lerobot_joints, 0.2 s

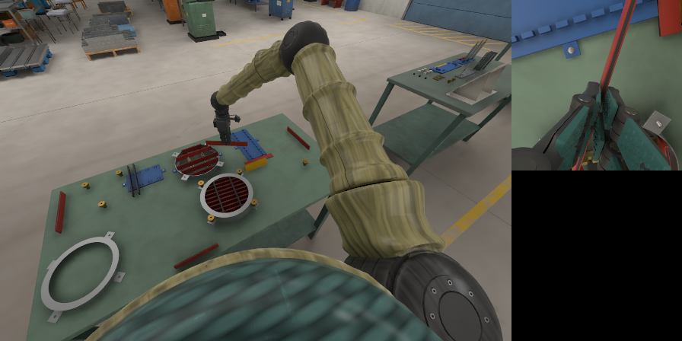R joints 110 17 28 71 -44 -51 -37, 915 -215 103, 0 0 -100, -89 45 0, 5. Torso joints 781. Base. Camera 121 -33 776, 60 -27 -76, -41 -91 0
{"j1.pos": 109.7, "j2.pos": 17.2, "j3.pos": 28.5, "j4.pos": 70.9, "j5.pos": -43.9, "j6.pos": -51.0, "j7.pos": -37.4, "grip.pos": 5, "t1.pos": 781.1, "forward.pos": 0.0, "left.pos": 0.0, "turn_left.pos": 0.0}

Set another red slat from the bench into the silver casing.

{"j1.pos": 108.5, "j2.pos": 14.4, "j3.pos": 31.1, "j4.pos": 69.8, "j5.pos": -45.3, "j6.pos": -52.0, "j7.pos": -43.1, "grip.pos": 0, "t1.pos": 780.9, "forward.pos": 0.1, "left.pos": 0.0, "turn_left.pos": 0.0}
